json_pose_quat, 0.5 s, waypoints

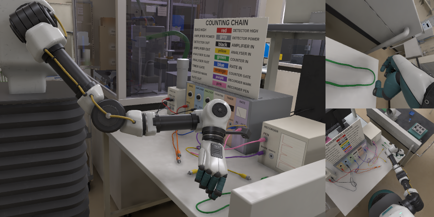R 426 -507 846, -25 9 -96, -25 -97 -3, 16, tips 17 25 106, 17 69 108, 6 44 74, -10 40 66, -21 39 59. Base. Camera 69 -1075 1266, 35 90 -27, 93 -35 3
{"arm": {"position": [0.426, -0.507, 0.846], "rotation": [0.030, -0.983, 0.125, 0.133], "gripper": 0.016, "thumb": [0.017, 0.025, 0.106], "index": [0.017, 0.069, 0.108], "middle": [0.006, 0.044, 0.074], "ring": [-0.010, 0.040, 0.066], "little": [-0.021, 0.039, 0.059]}, "base": [0.000, 0.000, 0.000]}

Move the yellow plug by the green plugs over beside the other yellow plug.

{"arm": {"position": [0.471, -0.499, 0.878], "rotation": [0.049, -0.979, -0.142, 0.136], "thumb": [0.016, 0.025, 0.106], "index": [0.017, 0.068, 0.108], "ring": [-0.010, 0.040, 0.065], "little": [-0.021, 0.039, 0.060]}}
